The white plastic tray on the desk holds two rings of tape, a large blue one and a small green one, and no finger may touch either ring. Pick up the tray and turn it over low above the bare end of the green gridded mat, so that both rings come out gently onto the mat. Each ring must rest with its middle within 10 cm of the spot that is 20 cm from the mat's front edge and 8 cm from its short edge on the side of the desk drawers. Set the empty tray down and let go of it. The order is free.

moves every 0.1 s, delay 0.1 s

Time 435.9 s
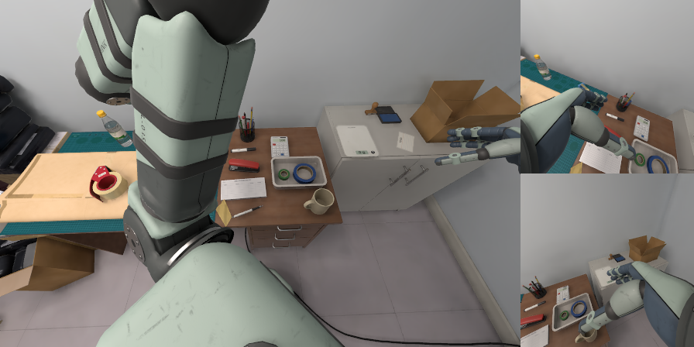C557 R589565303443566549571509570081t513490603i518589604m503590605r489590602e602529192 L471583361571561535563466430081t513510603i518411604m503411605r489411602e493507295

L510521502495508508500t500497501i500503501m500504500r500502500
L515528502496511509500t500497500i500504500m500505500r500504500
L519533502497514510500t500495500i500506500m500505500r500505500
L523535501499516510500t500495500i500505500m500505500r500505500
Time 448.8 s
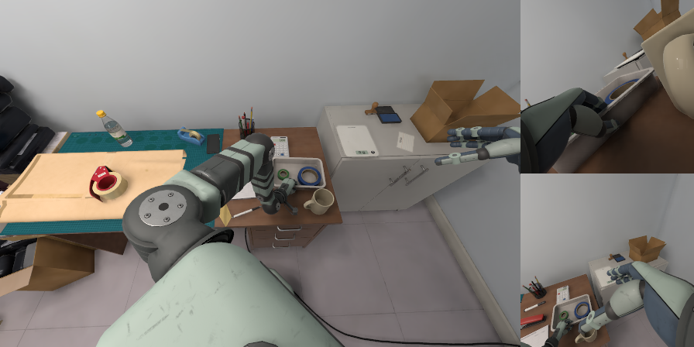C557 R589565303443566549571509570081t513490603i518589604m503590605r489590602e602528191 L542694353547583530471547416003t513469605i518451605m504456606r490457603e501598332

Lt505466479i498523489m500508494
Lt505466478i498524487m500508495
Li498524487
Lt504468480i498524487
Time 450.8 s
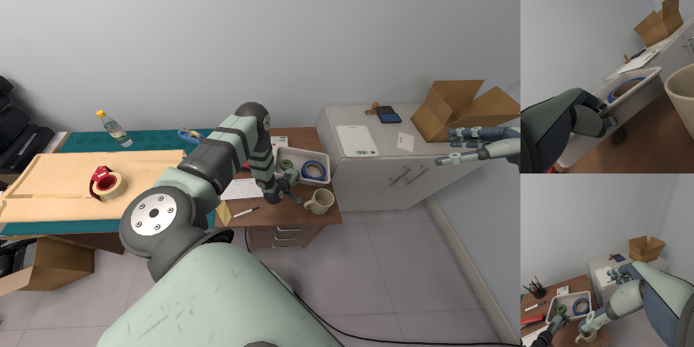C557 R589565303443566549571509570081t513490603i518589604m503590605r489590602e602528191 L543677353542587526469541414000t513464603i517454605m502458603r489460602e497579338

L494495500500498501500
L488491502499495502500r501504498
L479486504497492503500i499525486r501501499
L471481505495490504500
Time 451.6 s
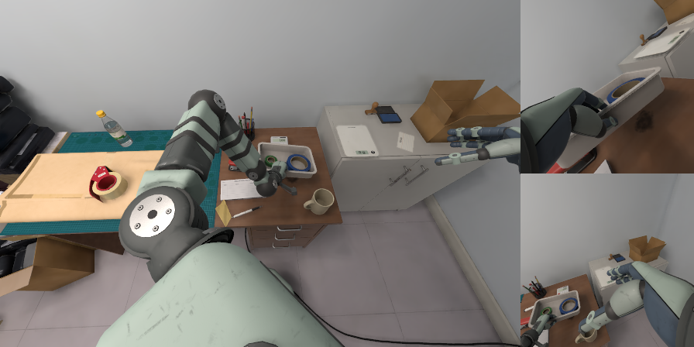C557 R589565303443566549571509570081t513490603i518589604m503590605r489590602e602528191 L526666356529593524483529406000t513464603i517454605m501458603r490461602e465576346

L475486504497493503500
L476486503496493502500
L470484504496491502500
L463481506496490502500
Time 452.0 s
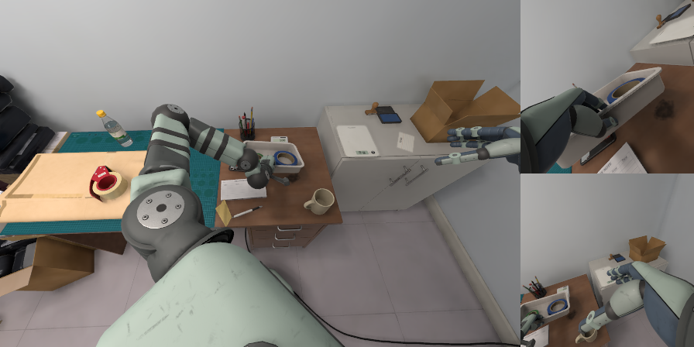C557 R589565303443566549571509570081t513490603i518589604m503590605r489590602e602528191 L514660358523595520493522403000t513465603i517454605m502458603r490461602e444584342

L457480506495489501500
L453480506495488499500
L450481505494487498500t502468480m503511493
L448482504493487497500
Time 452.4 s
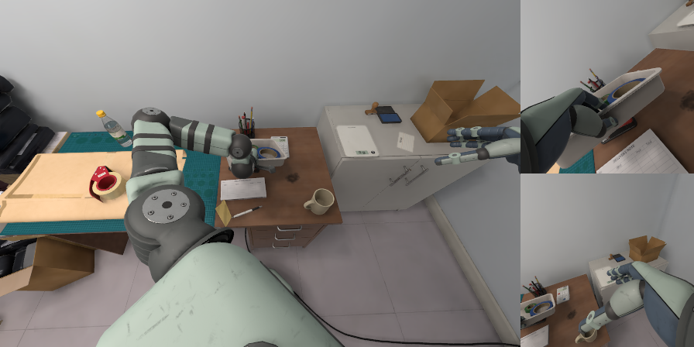C557 R589565303443566549571509570081t513490603i518589604m503590605r489590602e602528191 L496653361519597516508515401000t513465603i517454605m502458603r490461602e433581337

L448484503492486496500
L450487502492486495500m502510494
L454490500491486494500e467481465
L458492500491486493500
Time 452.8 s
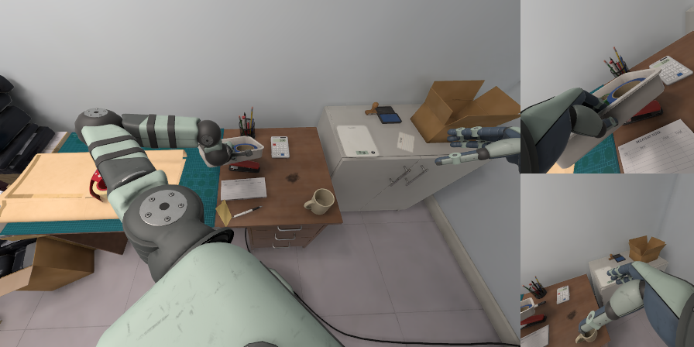C557 R589565303443566549571509570081t513490603i518589604m503590605r489590602e602529191 L475646363522597508529502404000t513465603i517454605m503458603r490461602e414573324

L463494499491486493500m503511493r500503498
L467496498491486493500
L471498496491486492500
L474499496492486491500
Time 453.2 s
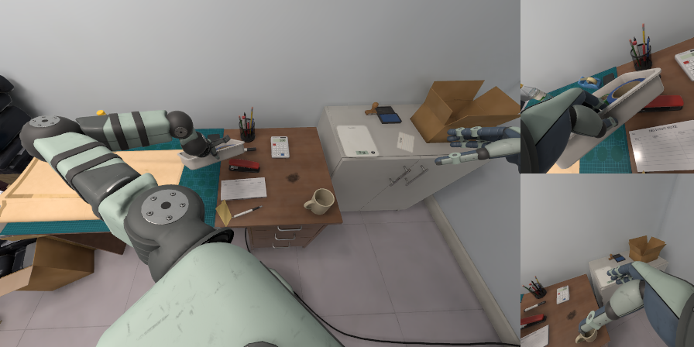C557 R590565303443566549571509570081t513490603i518589604m503590605r489590602e602529191 L459644363531595500548484414000t513465603i517454605m502458603r490461601e404567312

L478499496492487491500t502469481m502510494
L480500495492487491500
L482502494493487490500
L483503494494487489500
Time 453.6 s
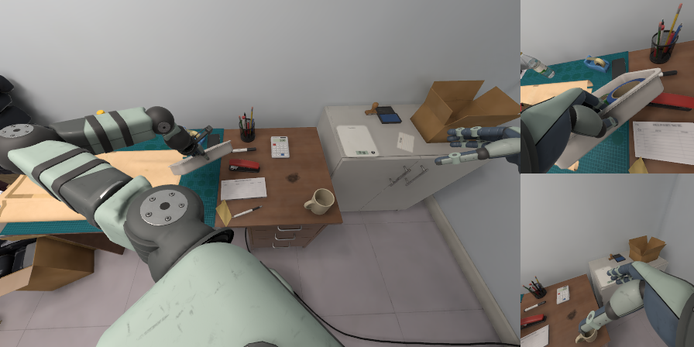C557 R590565303443566549571509570081t513490603i518589604m503590605r489590602e603529191 L449644361544590495560466428000t513465603i517454605m502458603r490461601e400565304

L485502495495487488500
L487502494495488488500
L488504493496488488500
L489504493496487487500
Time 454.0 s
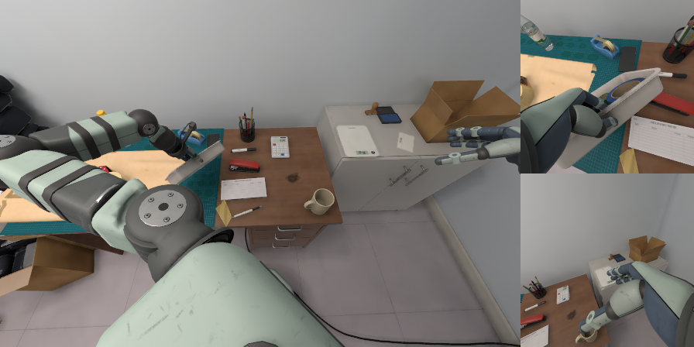C557 R590565303443566549571509570081t513490603i518589604m503590605r489590602e603529191 L443646359560580497565449444000t513465603i517454605m502458603r490461601e397565297

L490504493497487486500
L492504493497488487500
L493505492498488487500
L493505492498488486500i498525485m502511493r501502499
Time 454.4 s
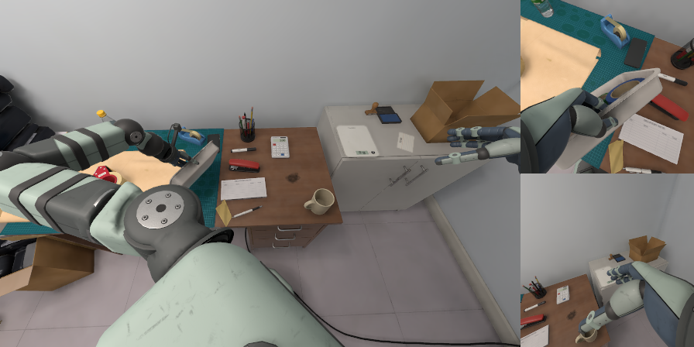C557 R590565303443566549571509570081t513490603i518589604m503590605r489590602e603529192 L440648357574567506563433460000t513465603i517454605m502458603r490461601e395566290

L494505492499488486500
L495505492499489486500
L496505492500489486500t501469481m501509494r500502499
L496506492500488485500
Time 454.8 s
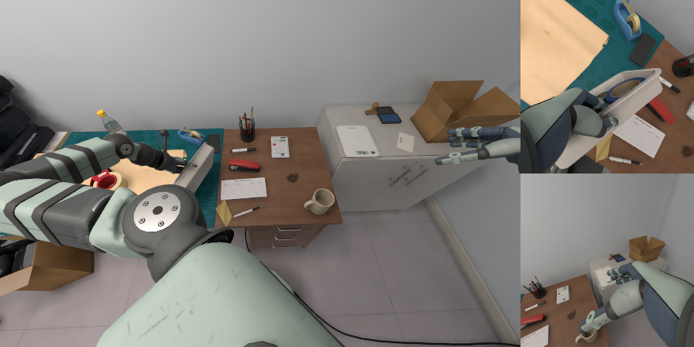C557 R590565304443566549571509570081t513490603i518589604m503590605r489590602e603529192 L438650355584552517555422471000t513465603i518454605m504458603r490461601e393570283

L497506492501489485500
L498506492501489486500m502511493e500512482
L499505492501490487500e500506487
L499505492502491488500e500503490
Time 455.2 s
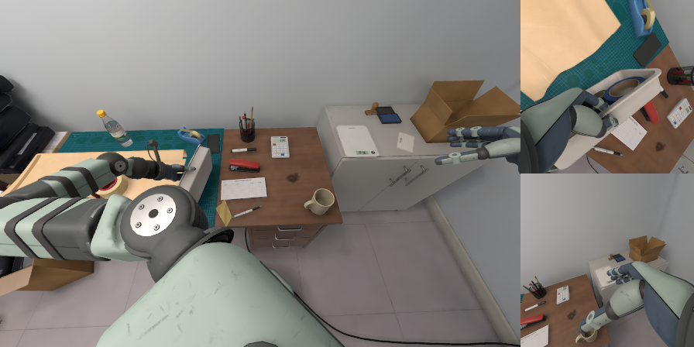C557 R590565304443566549571509570081t513490603i518589604m503590605r489590602e603529192 L436653353589531533539410480000t513465603i518455605m502458603r490461601e393577274

L499504494502493491500m501509495e500504492
L500502495501495494500e500502496
L500500497501497496500e500502498
L500499498m503512493
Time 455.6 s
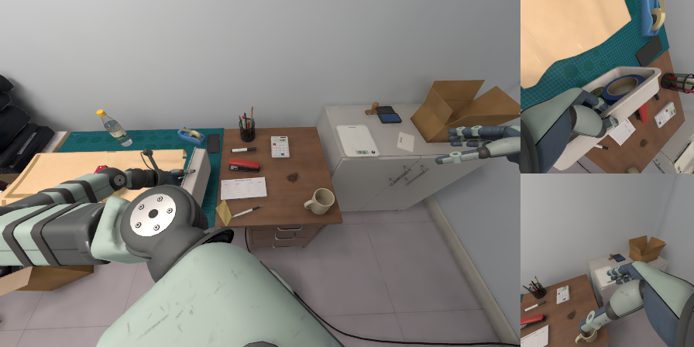C557 R590564304443566549571509570081t513490603i518589604m503590605r489590602e603528192 L436654351588518543528405483000t512465603i518455605m502458603r490461601e393577271

hold
hold
Lm501509494
hold
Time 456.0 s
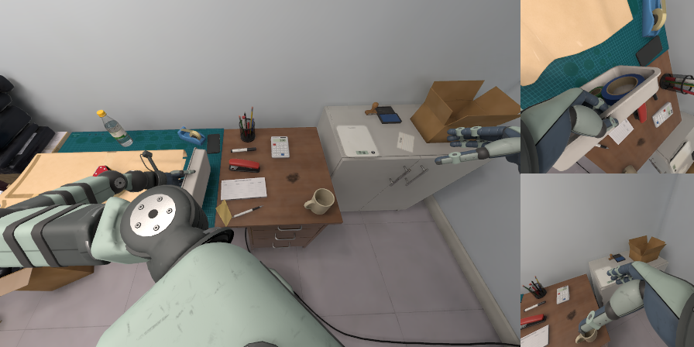C557 R590565304443566549571509570081t513490603i518589604m503590605r489590602e603529192 L436655351588516544526405482000t512466603i518455605m503458603r490461601e393578271

Li498524486m500507496
L500498498t501468480m498504498
hold
Lm500508495
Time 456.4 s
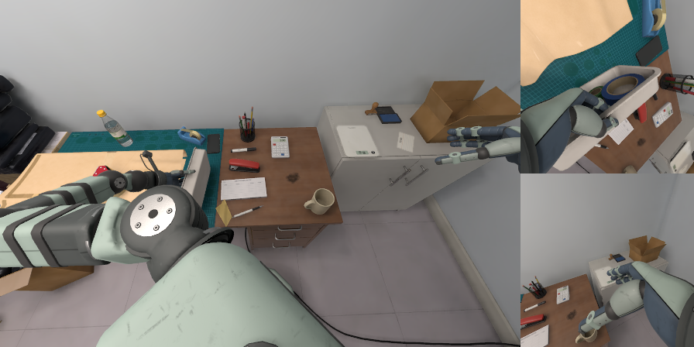C557 R590565304443566549571509570081t513490603i518589604m503590605r489590602e603529192 L436655351588516544526405482000t513465603i517455605m504458603r490461601e393578271

L500499498m501510495
Lm502511494
Lm503512493
L500498499502500501500
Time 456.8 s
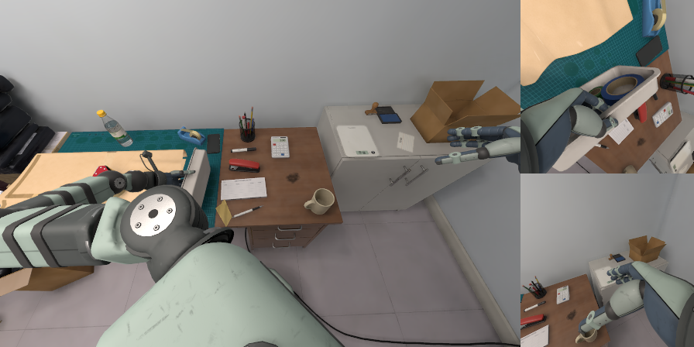C557 R590565304443566549571509570081t513490603i518589604m503590605r489590602e603529192 L436655351588516544526405482000t512465603i517455605m502458603r490461601e393578270

L500497498505500501500e500497498
L501496498508500501500m502510494e500495497
L501496498510500501500e500496497
L500496498510500502500e500496497
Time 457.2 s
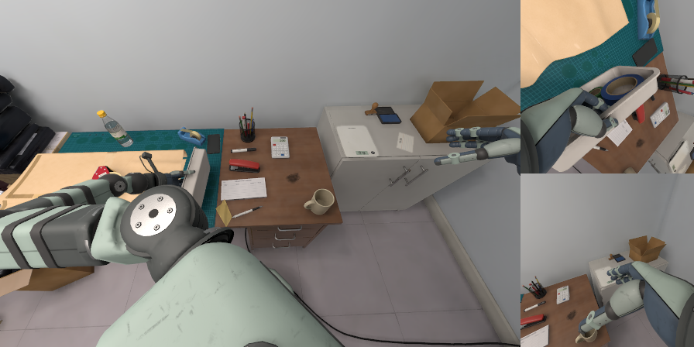C557 R590565304443566549571509570081t513490603i518589604m503590605r489590602e603529192 L436654351588515545527407476000t512465603i517455605m503458603r490461601e393577270

L500495498510500502500e500496500
L500496498508500501500e500498501
L500497498506500501500e500500499
hold
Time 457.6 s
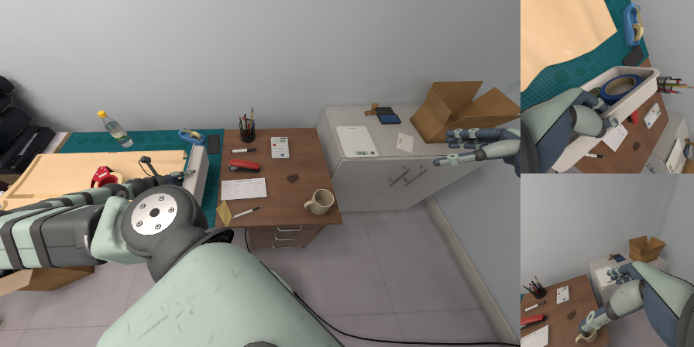C557 R590566304443566549571509570081t513490603i518589604m503590605r489590602e603529192 L436653351588510547529411464000t512465603i517455605m502458603r490461601e393576270

Li499525485m502510493r500501500
hold
hold
L500499499498500499500m501508495r500499500e499493506
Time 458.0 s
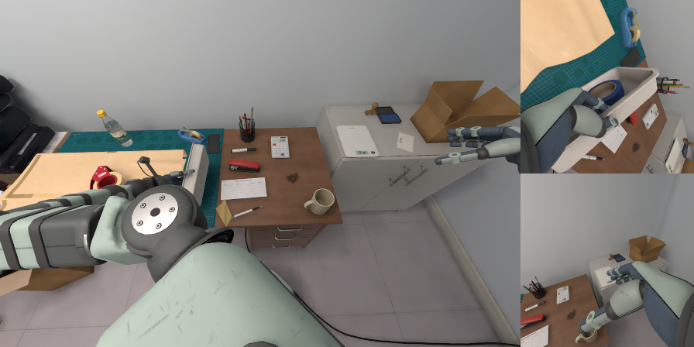C557 R590565304443566549571509570081t513490603i518589604m503590605r489590602e603529192 L436652350588510547530412462000t512465603i517455605m504458603r489461601e393575269

L500498499496500499500e499489511
Re500500499 L500498499492500499500m500507497r500501500e500484515
L501497499489500499500i499524486m499506498r501503499
L501497499487500498500
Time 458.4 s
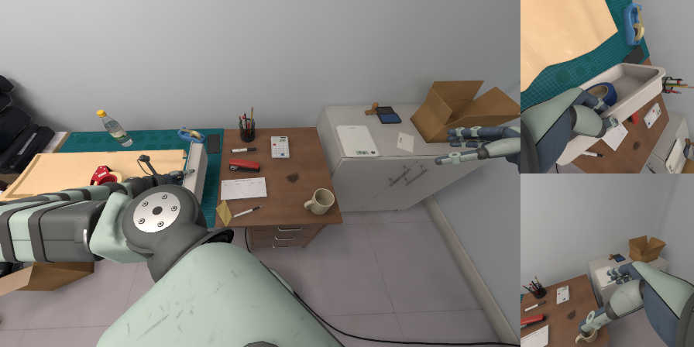C557 R590565304443566549571509570081t513490603i518589604m503590605r489590602e603529192 L436652351588512546529410468000t512465603i517456605m505457604r489459602e393571273

L500497499486499498500m499508496
L500497498485500498500
L500497498485500498500t503469481m500509494r501505498
L500497499486500498500m501511493r501505497
